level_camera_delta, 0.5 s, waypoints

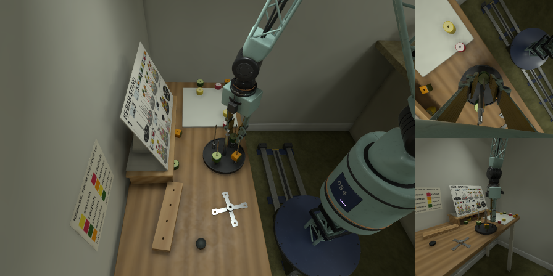R 151 769 667, 1 100 0, 77 -1 -64, 35. Base. Camera 874, 4 77 64, 100 -5 0

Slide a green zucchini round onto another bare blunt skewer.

R500521500500500501516 B500500500
